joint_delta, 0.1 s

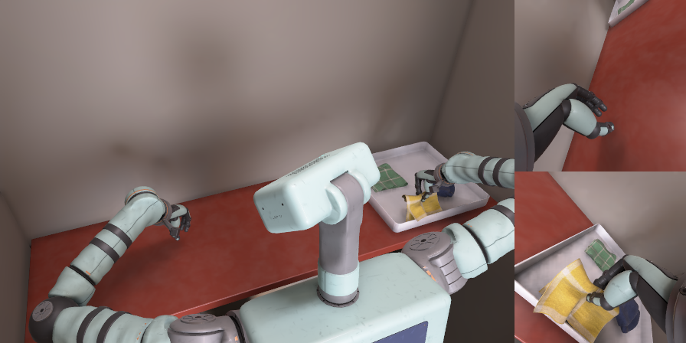R joints 68 118 -86 108 110 -26 12, 432 -529 78, 0 0 -100, 100 -1 0, 1, tips 13 23 104, 18 36 103, 6 37 105. L joints 59 66 -38 112 99 -77 30, 524 185 108, 0 0 -100, -70 71 0, 22, tips 13 -22 104, 18 -56 106, 3 -56 105. Torso joints 191. Base. Camera -274 268 947, 72 -28 -63, -36 -93 -1

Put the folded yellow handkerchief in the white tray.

R484442501457453520531499t502520494i497492496m498495497 L500500500500500500500501t499500501i500499500m500500500 B500500500
